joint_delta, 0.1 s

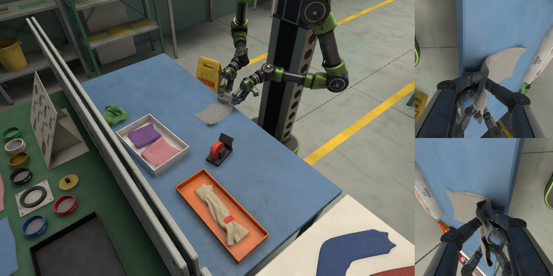R joints -50 -36 129 -68 -39 -99, 365 -39 49, 59 27 -77, -79 -4 -62, 0, tips 0 -7 147, 12 8 148, -12 7 148. L joints -55 -35 129 -72 -50 -93, 362 48 50, 61 -21 -76, 79 5 62, 0, tips 0 5 143, 12 -8 145, -12 -8 145. Torso joints 578. Base. Camera 1140 888 944, -40 -57 -72, -80 60 -3

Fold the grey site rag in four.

R591546536770497239501t500512495i500489496m500491496 L592539540703510304500t500490496i500509496m500509497 B500500500
